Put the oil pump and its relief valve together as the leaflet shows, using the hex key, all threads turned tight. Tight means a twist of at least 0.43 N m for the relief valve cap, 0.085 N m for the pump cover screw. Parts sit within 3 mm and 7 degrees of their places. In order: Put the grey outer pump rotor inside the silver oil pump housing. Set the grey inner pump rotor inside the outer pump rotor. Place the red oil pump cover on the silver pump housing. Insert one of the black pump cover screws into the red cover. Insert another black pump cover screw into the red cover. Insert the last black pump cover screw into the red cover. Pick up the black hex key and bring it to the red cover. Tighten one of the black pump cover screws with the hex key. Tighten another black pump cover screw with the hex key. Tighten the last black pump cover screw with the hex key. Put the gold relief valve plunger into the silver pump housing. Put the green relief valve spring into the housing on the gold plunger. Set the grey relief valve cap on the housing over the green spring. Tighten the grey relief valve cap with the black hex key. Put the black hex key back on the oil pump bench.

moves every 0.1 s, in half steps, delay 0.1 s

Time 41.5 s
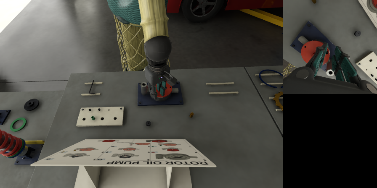C554 R505633347502600500411502455024e488481419

R422486485500498500500
R410502481500498503500
R406514483500496503500
R401520482
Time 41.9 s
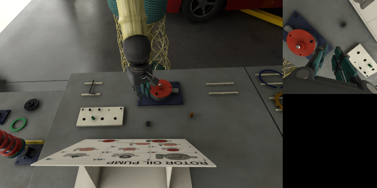C554 R487631343501600500412501453024e477478417

R401522482500498500500
R399522482499498502500
R401522482499496502500e448516478
R404520481500496503500e448518478
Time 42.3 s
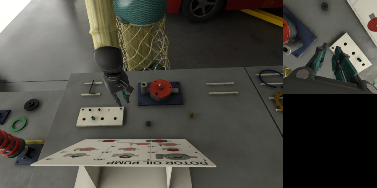C554 R465636339501600500413501451024e461481411

R407520481e445520479
R413522483499498502500
R429524489
R452522492
